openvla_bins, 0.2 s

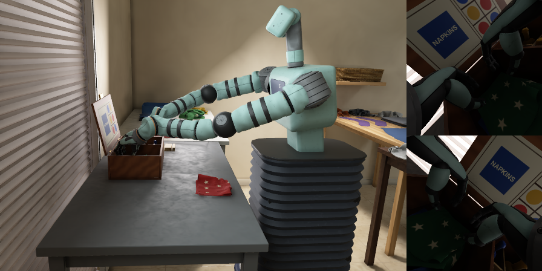R -318 70 1387, -20 98 0, -95 -19 -26, 25, tips 13 21 105, 18 58 105, 3 58 105. L -316 88 1313, -20 88 44, 96 26 -10, 25, tips 13 -21 104, 18 -58 105, 3 -58 105. Base. Camera 478, 3 -97 -24

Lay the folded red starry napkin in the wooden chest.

128 114 124 128 127 128 78 128 128 128 128 128 128 128 128 128 129 113 123 128 127 128 79 128 128 128 128 128 128 128 128 128 128 128 128
